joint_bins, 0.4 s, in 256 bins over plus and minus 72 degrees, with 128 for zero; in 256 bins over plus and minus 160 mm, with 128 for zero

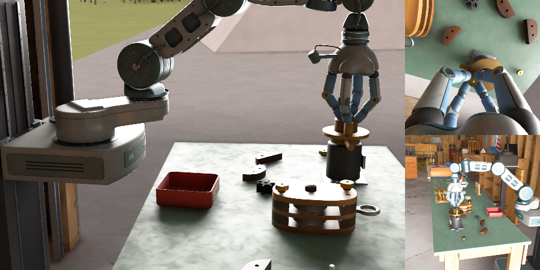R joints -42 50 44 54 0 83 -77, 673 50 167, -1 0 -100, 35 94 0, 18, tips 0 -17 157, 18 0 156, 0 19 157, -19 0 157. Torso joints 575. Base. Camera 550 -1211 449, -16 95 -26, 99 17 0

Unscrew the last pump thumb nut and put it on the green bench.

131 124 125 133 128 126 43 5 128 128 128 127 128 127 128 127 128 128 128 127 128 128 128 128
